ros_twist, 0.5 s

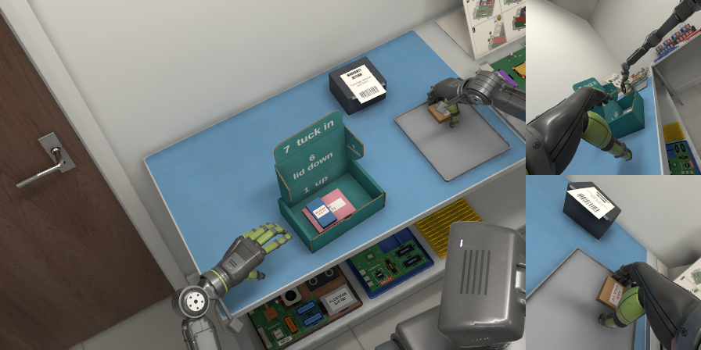R 647 -318 869, 1 0 -100, 100 7 1, 72, tips 15 4 124, 21 91 126, 4 90 125, -12 91 121, -27 91 108. L 408 263 966, 24 -62 -75, -26 70 -67, 96, tips 15 12 123, 22 -106 124, 4 -106 125, -12 -107 121, -27 -101 104. Base. Camera -217 365 2231, 55 -11 -83, -38 -92 -13

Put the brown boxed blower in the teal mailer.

right_twist: {linear: {x: 0.003, y: 0.001, z: -0.002}, angular: {x: 0.00, y: 0.00, z: 0.00}}
right_gripper: {position: 0.049}
right_thumb: {thumb_x: 0.000, thumb_y: 0.023, thumb_z: 0.000}
right_index: {index_x: 0.000, index_y: -0.021, index_z: 0.000}
right_middle: {middle_x: 0.000, middle_y: -0.024, middle_z: 0.000}
right_ring: {ring_x: 0.000, ring_y: -0.024, ring_z: 0.000}
right_little: {little_x: 0.000, little_y: -0.026, little_z: 0.002}
left_twist: {linear: {x: 0.001, y: 0.000, z: 0.000}, angular: {x: 0.00, y: 0.00, z: 0.00}}
left_gripper: {position: 0.096}
left_thumb: {thumb_x: 0.000, thumb_y: 0.000, thumb_z: 0.000}
left_index: {index_x: 0.000, index_y: 0.000, index_z: 0.000}
left_middle: {middle_x: 0.000, middle_y: 0.000, middle_z: 0.000}
left_ring: {ring_x: 0.000, ring_y: 0.000, ring_z: 0.000}
left_little: {little_x: 0.000, little_y: 0.000, little_z: 0.000}
cmd_vel: {linear: {x: 0.000, y: 0.000}, angular: {z: 0.000}}
